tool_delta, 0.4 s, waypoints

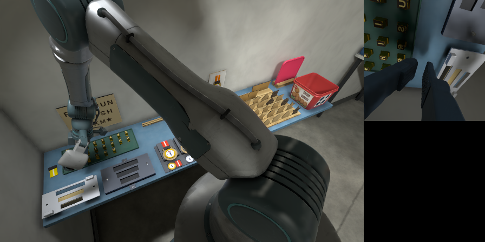R -382 659 400, -26 94 -24, 37 -13 -92, 14. Base. Camera 733, 0 73 68, 100 0 0

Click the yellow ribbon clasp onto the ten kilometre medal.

R386465559514488456500 B500500500
